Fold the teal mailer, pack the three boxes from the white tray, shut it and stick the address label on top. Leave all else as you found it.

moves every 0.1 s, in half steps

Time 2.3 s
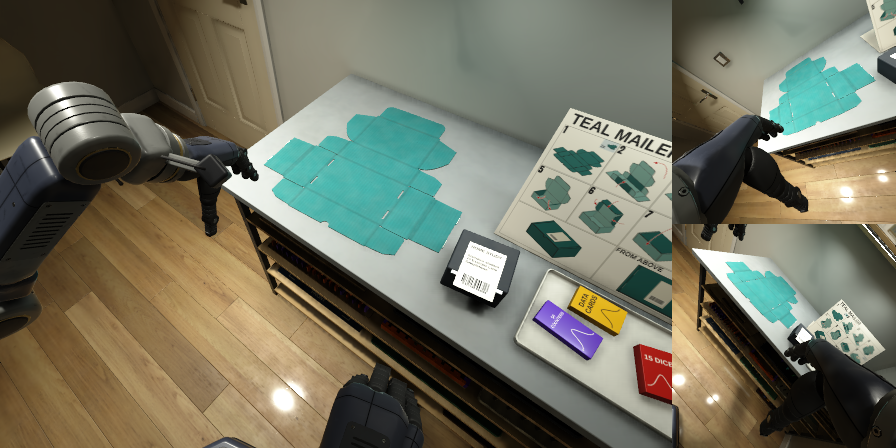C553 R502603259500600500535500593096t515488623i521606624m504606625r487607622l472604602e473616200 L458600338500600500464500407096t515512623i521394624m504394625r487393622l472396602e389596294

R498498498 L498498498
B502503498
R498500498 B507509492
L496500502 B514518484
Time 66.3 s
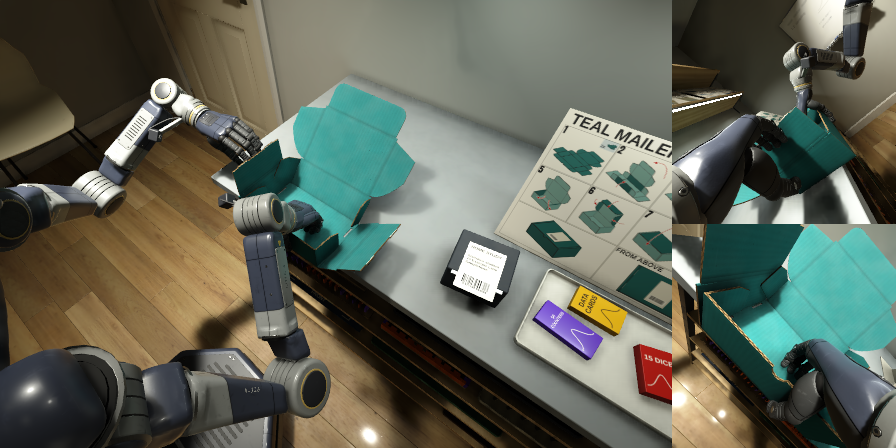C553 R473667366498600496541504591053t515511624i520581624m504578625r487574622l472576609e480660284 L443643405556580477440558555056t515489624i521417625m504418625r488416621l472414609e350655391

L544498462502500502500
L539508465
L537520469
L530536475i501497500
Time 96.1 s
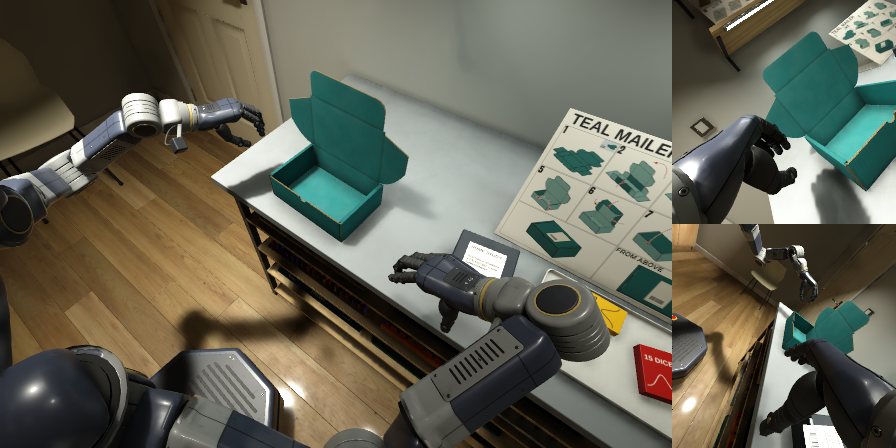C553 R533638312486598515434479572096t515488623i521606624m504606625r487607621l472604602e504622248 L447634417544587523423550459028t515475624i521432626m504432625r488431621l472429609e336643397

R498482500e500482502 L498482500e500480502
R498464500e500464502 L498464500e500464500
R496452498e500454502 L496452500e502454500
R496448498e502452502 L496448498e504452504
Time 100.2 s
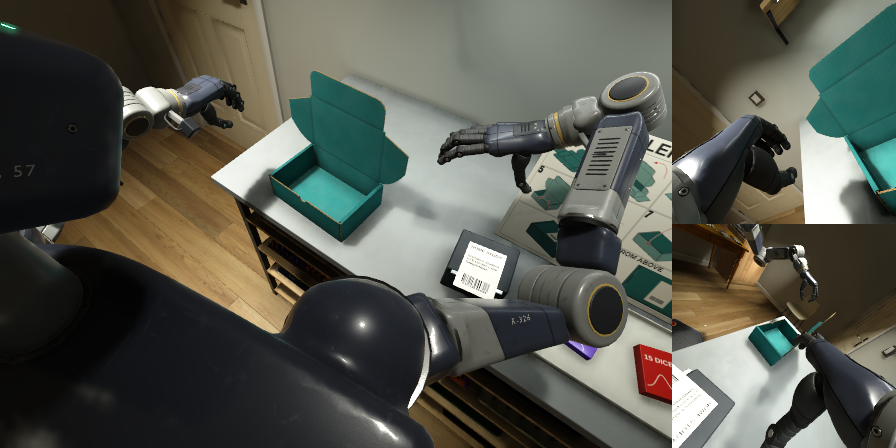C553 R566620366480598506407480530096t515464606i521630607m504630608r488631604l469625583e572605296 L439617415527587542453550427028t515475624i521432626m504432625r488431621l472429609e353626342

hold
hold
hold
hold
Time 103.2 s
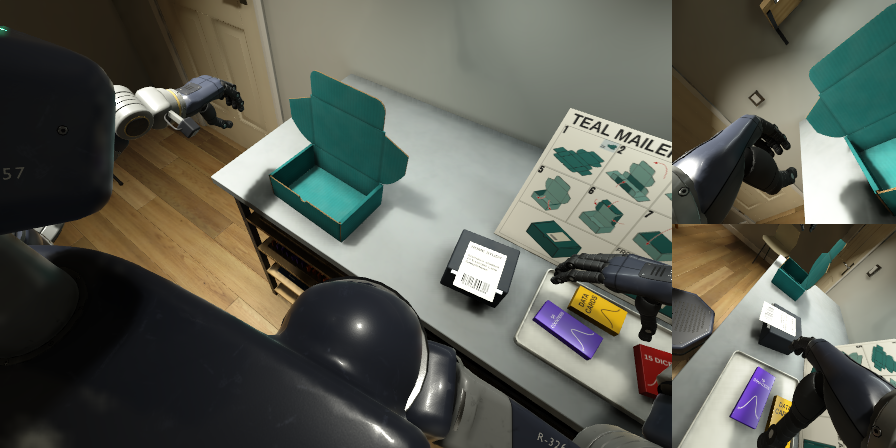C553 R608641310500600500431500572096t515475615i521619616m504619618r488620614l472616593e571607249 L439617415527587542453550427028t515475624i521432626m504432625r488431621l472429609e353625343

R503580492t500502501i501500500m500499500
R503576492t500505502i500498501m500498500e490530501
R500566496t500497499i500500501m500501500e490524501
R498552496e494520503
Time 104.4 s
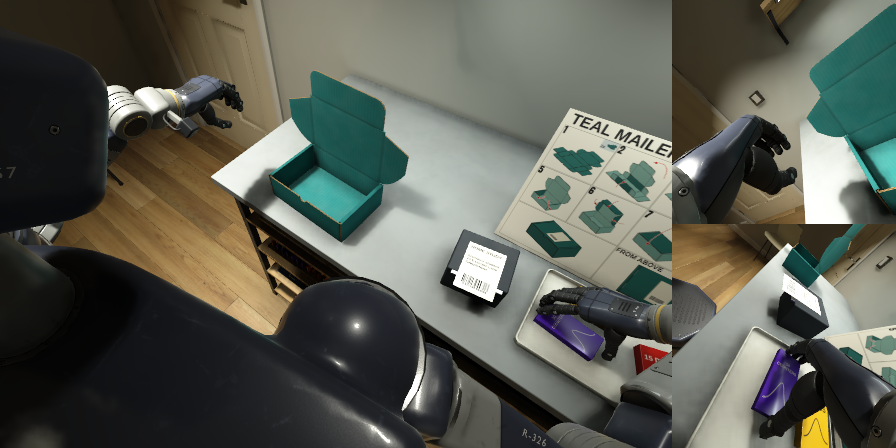C553 R610665308499600502431498572096t515487622i521610623m503612623r488606621l472604602e569615250 L439617415527587542453550427028t515475624i521432626m504432625r488431621l472429609e353625343

Rt500504502i500493503m501499500r500497500l500498501
Rt500501500i500497501m501498500r500499500
Rt500506501i500493502m500496501r500497501
Rt500515503i500487504m500491503r500496501
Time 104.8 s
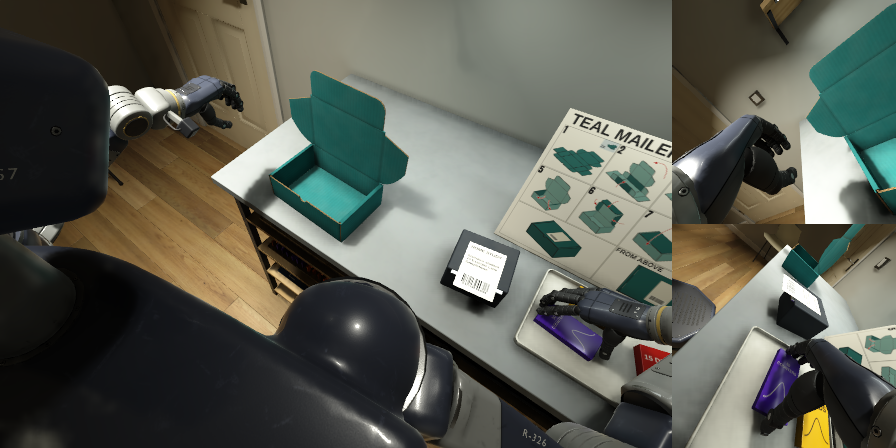C553 R610665308498600503431497572096t515490623i521610622m504612622r488606621l472602603e569616251 L439617415527587542453550427028t515475624i521432626m504432625r488431621l472429609e353625343

Rt501523504i500483505m500489503r500495502
R502510496t501518504l500499501
R500500498t500511503i500489504m500493502r500499500l500502499
R494492501t500495498i500500499m500499500r500505498l500506496
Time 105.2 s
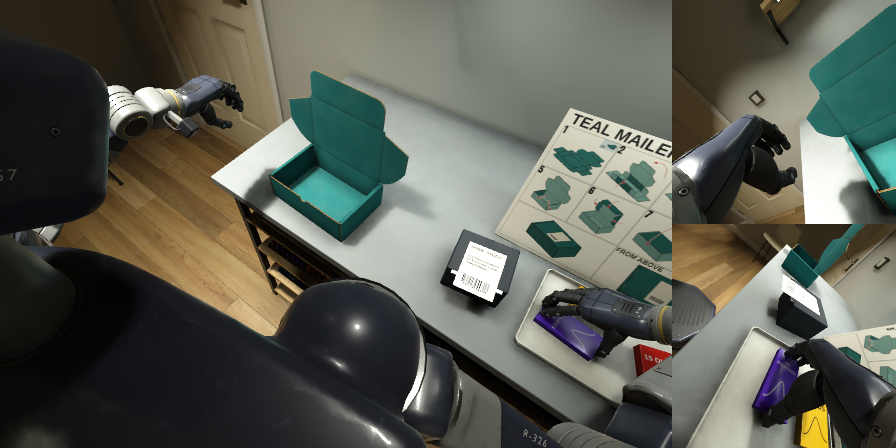C553 R611665307499600502431497572096t515496625i521605624m504610623r488603622l472602604e569615250 L439617415527587542453550427028t515475624i521432626m504432625r488431621l472429609e353625343

R489494507t500485494i500508496m500504498r500511495l501506496
R487498509t500483493i500508495m501505497r500509496
R490504505i501509495
R496512502t500496498i501507495r500502499l499504497
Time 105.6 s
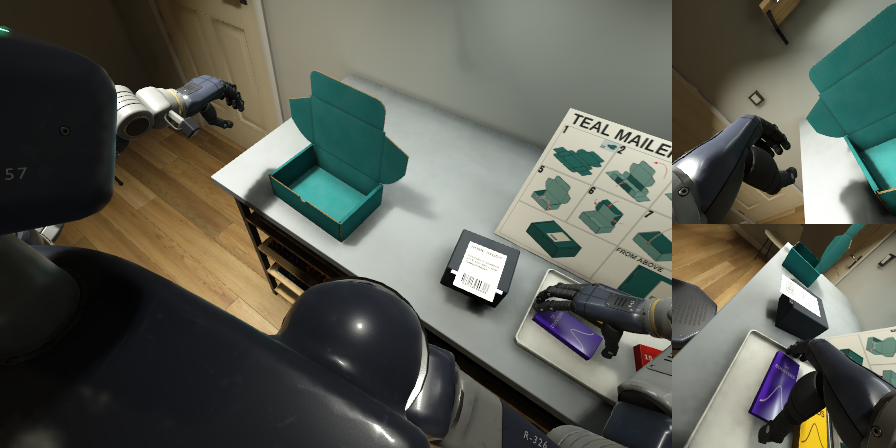C553 R609664309500600500431500572096t515482620i521610622m504613621r488613618l473607601e568616250 L440617415527587542453550427028t515475624i521432626m504432625r488431621l472429609e353625343

R498514498i500503498
R498512498l499504497
R498512500i500498501
Rt500509504i500492505m500492504r500493504l499494504
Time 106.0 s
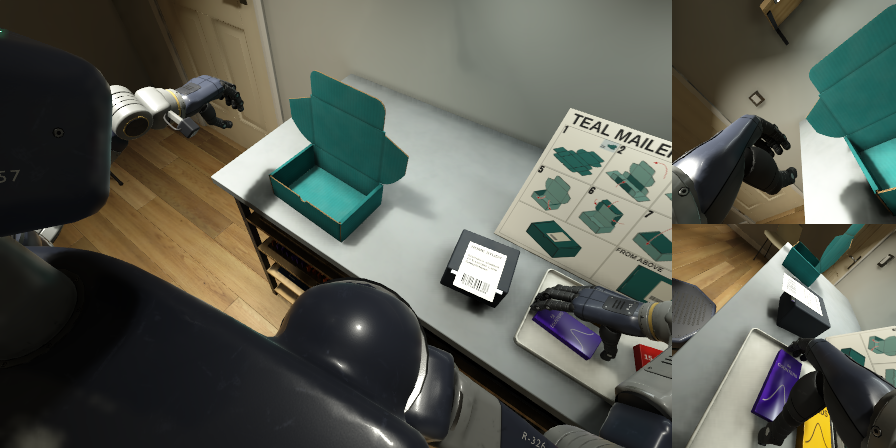C553 R609666309499600501431499572096t515480619i521616618m504614621r488614617l473608600e568617250 L439616415527587542453550427028t515475624i521432626m504432625r488431621l472429609e353625343

Rt500511505i500488506m500488504r500489505
Ri500487507r500490504
Rt500503501i500494502m500501500r500498501l500501500
Rt500513502i500492502m500501499
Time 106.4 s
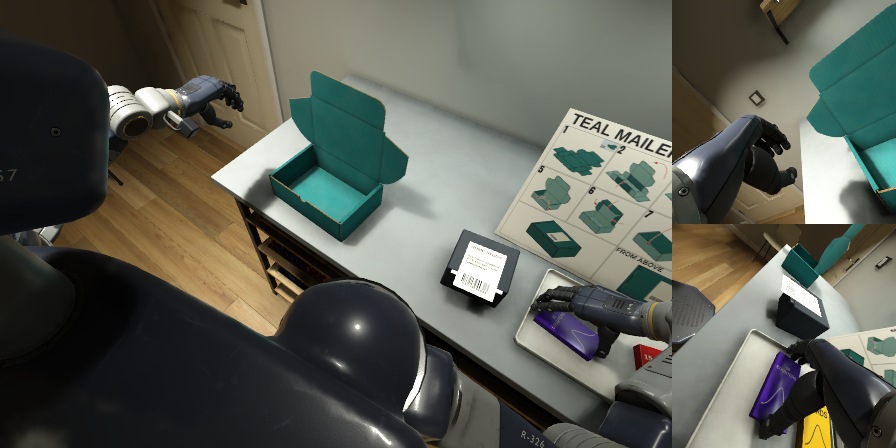C553 R609666309498600502431497572096t515485622i521613621m504607624r488606621l472602604e568617251 L439617415527587542453550427028t515475624i521432626m504432625r488431621l472429609e353625343

Rt500521503i500489503m500498499
Ri500487504m500494501r500498501
Rt499519504i500480507m500483503r500495501l500499501
Rt498519504i500480507m500481504r501493502l500497502
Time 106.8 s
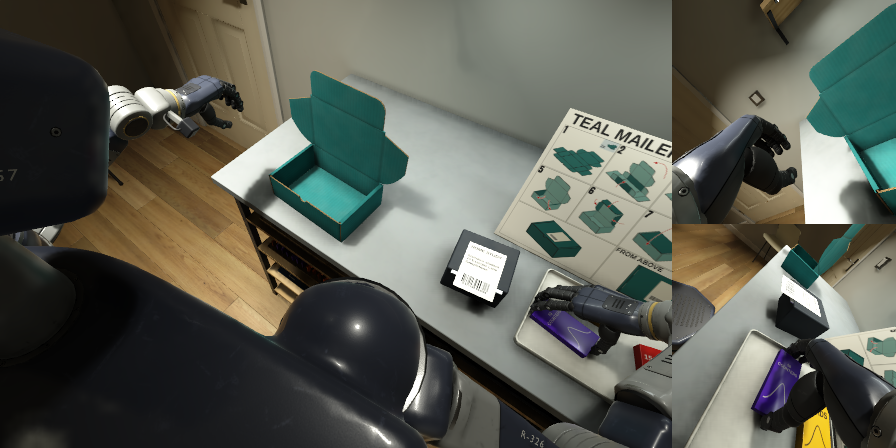C553 R609665310498600502431497572096t516493624i521612621m504611623r487609621l472602604e568617251 L439617415527587542453550427028t515475624i521432626m504432625r488431621l472429609e353625343

R502512496t498519504
Ri500484505m501484502r500494502
R505514494494502495500t497514503i500488504m501487502r500496501
Rt497508502i500492503m501489502r500498500
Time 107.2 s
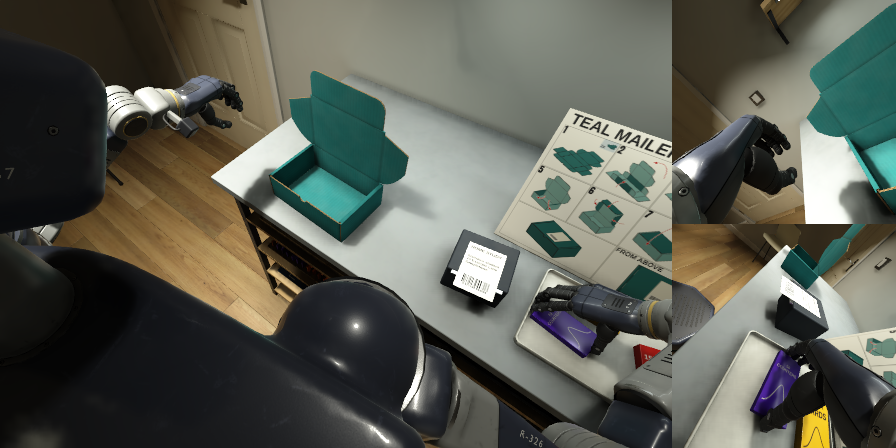C553 R608665310498600502431497572096t516491624i521609623m504609624r488605622l473598606e568617250 L439617415527587542453550427028t515475624i521432626m504432625r488431621l472429609e353625343

Rt497506501i500494502r500499500
R505512492
R509508489r500498501
R513508485t500507502i500496502
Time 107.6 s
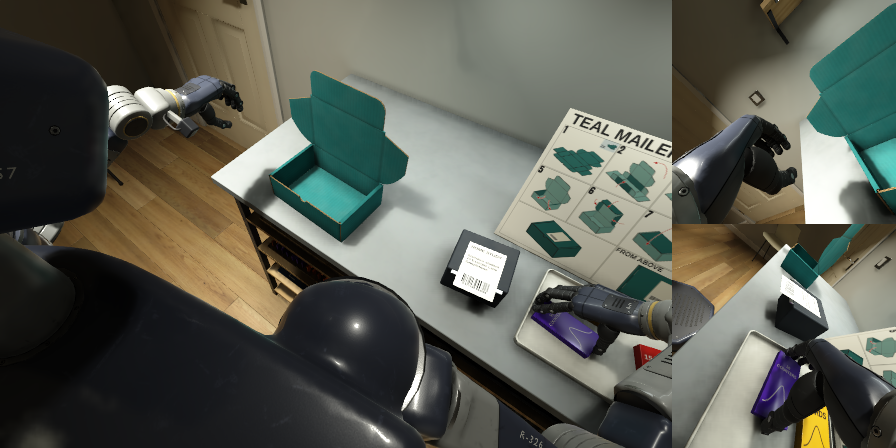C553 R609665309498600502431497573096t514489623i521608623m504609624r488605622l473598606e568617250 L439617415527587542453550427028t515475624i521432626m504432625r488431621l472429609e353625343

R514508483
R514508483t501508502r499499500
R511508485
R507498489
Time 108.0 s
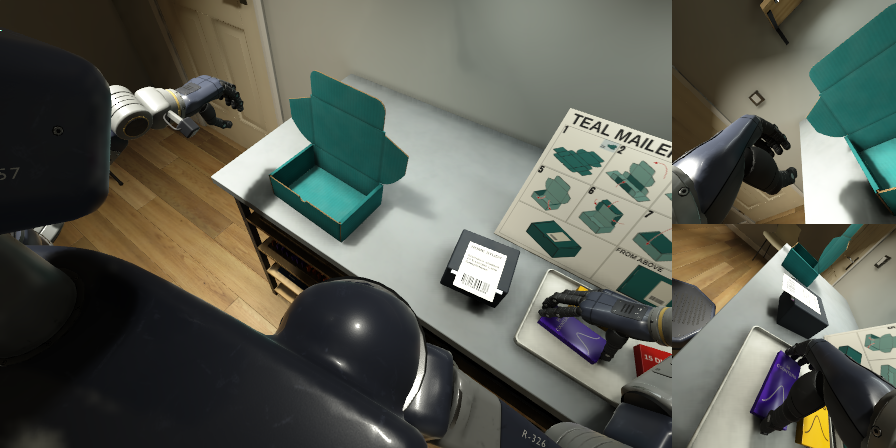C553 R611665307499600502431498573096t515489623i521609623m504609624r488604622l473598606e569616250 L439617415527587542453550427028t515475624i521432626m504432625r488431621l472429609e353625343

R503478492
R500472498t500504501i500498501m500495501e503482492
R498482500t500498500i500503499m500504499r501501500l500501500
Rt500496499i500505498m500506498r501502500l500501499
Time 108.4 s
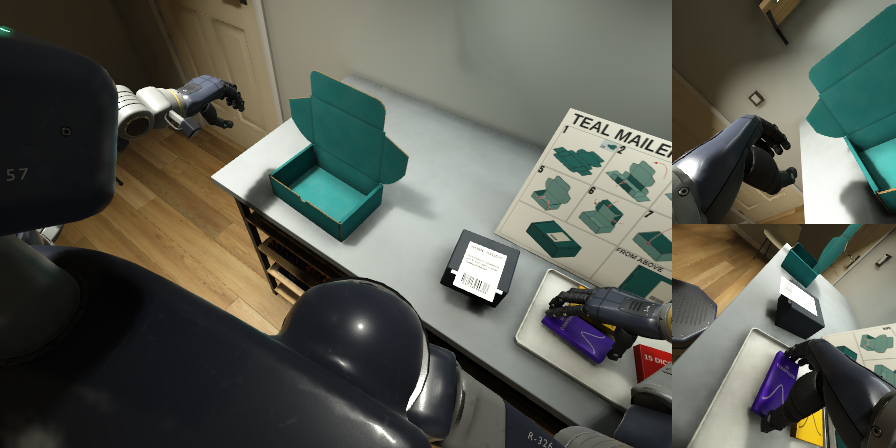C553 R612661306500600500431500573096t515491624i521606624m504605625r487604622l472598605e569613249 L440617415527587542453550427028t515475624i521432626m504432625r488431621l472429609e353625343

Rt500495498i500506497m500507497r500505499l500503499
Rt500487494i500510494m500513493r500511495l500511493
Rt498488493i500509494m500509494l499516490
Rt499491495m500504497r500509495
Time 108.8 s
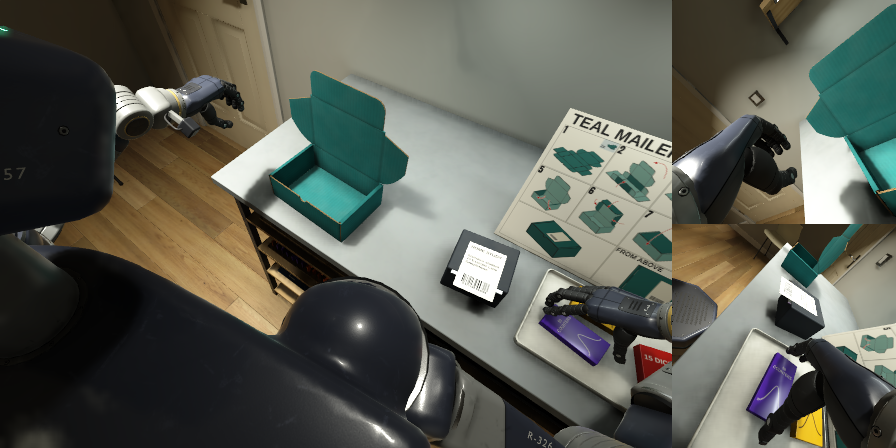C553 R612661306500600500431500573096t514479619i521614621m504618619r488614618l472608599e569613249 L440617415527587542453550427028t515475624i521432626m504432625r488431621l472429609e353625343

Rt500497498
Rt501499499i500501499
Rt501500499
hold
hold
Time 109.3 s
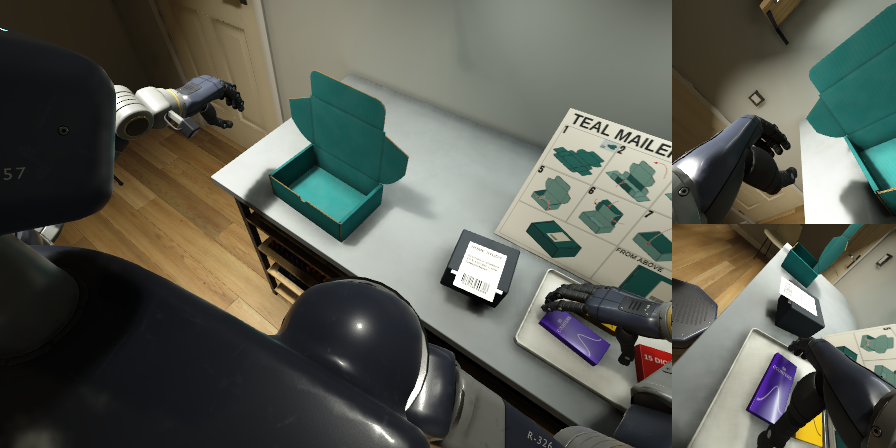C553 R612661306500600500431500573096t515477617i521617618m504617619r487618615l471615595e569613249 L439617415527587542453550427028t515475624i521432626m504432625r488431621l472429609e353625343

R496512502500504500500
R496524504500508500500
R496526502
R496522500t500503502i500495503m500496503r500494503l500496503
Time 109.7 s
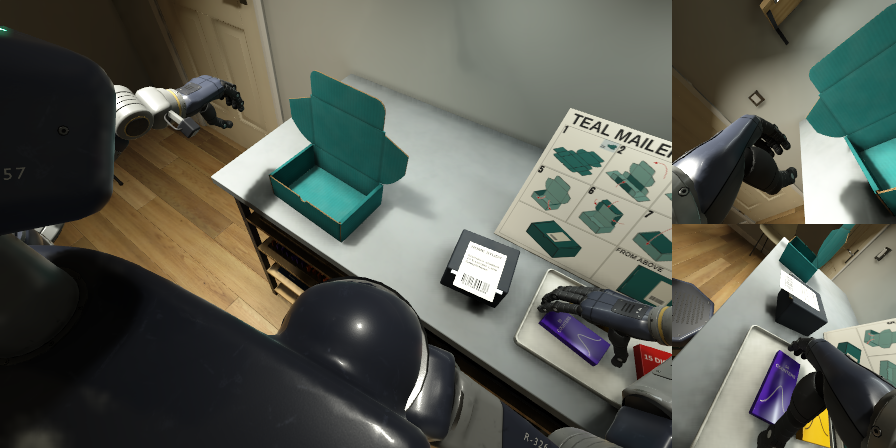C553 R611665307500600500434500575096t515477617i521617618m504617619r487618615l471615595e568616249 L439617415527587542453550427028t515475624i521432626m504432625r488431621l472429609e353625343

R496512500t500512507i500487507m500488507r500486506l501489508
Rm500488506
Ri500494503m500489503r500491503
Rt500502500i500501499m500494501r500499501l500497502
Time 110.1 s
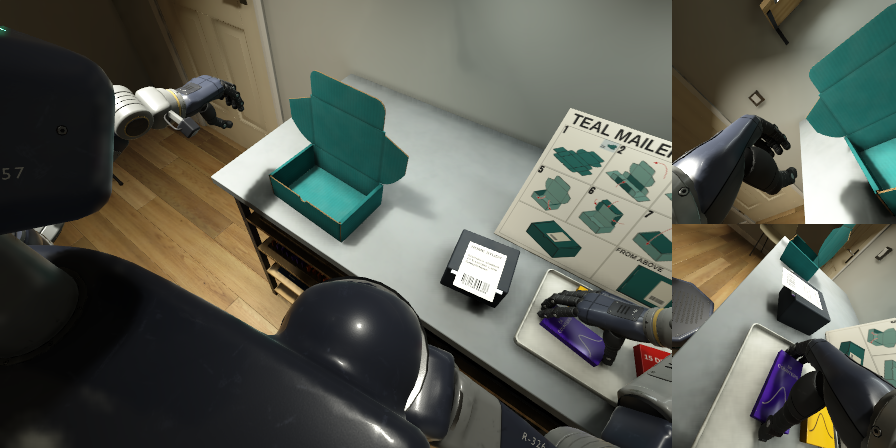C553 R611667307500600500434500575096t515483621i521608623m504607624r487606621l472604602e568617249 L439617415527587542453550427028t515475624i521432626m504432625r488431621l472429609e353625343

R500500498t500502501l500498501
Rt499511504i500495502m500500501r500497501l500498501
Rt500519505i500491504m500497501
Rt500527505i500487504m500494501r500495501
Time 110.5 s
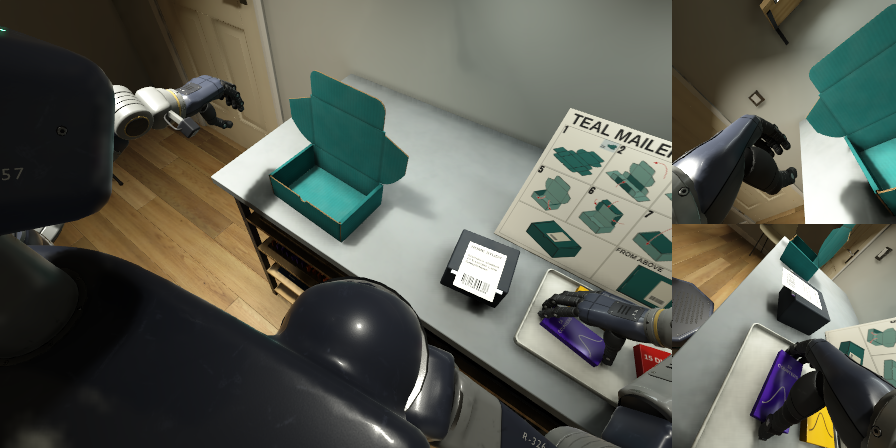C553 R611667307500600500434500575096t515485622i521608623m504607625r487607621l472602603e568616249 L439617415527587542453550427028t515475624i521432626m504432625r488431621l472429609e353625343

Rt500525505
Ri500486504m500493501r500494502
R498494500
R498460498
